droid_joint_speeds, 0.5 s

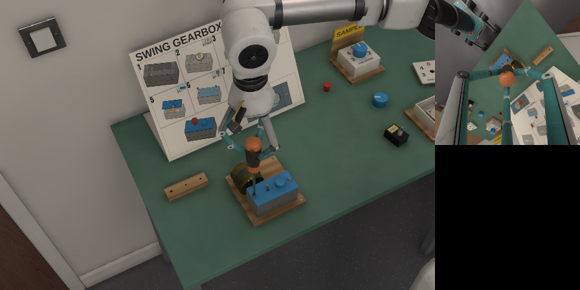R joints 93 12 -86 86 -90 96 -117, 481 87 244, 2 -3 -100, 98 18 1, 25, tips 0 -22 198, 17 11 198, -13 5 198. Torso joints 450. Base. Camera -60 374 1055, 57 -22 -79, -44 -89 -7

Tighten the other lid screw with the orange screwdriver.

[0.00, 0.00, 0.00, -0.02, 0.05, 0.01, 1.72, 0.95, 0.000, 0.000, 0.000, 0.000, 0.000, 0.000, 0.000, 0.000, 0.000, -0.001, 0.000, 0.000, 0.000]
